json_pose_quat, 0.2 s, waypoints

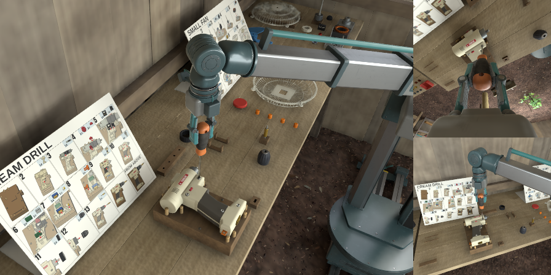R 682 -599 260, -1 0 -100, -88 48 0, 31. Base. Camera 1345 -275 920, -67 -31 -67, -46 89 5
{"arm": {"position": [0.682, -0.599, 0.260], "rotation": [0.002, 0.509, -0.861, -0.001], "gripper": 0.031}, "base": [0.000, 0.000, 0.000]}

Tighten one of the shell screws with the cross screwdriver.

{"arm": {"position": [0.682, -0.600, 0.259], "rotation": [0.001, 0.201, -0.980, 0.002], "gripper": 0.022}}
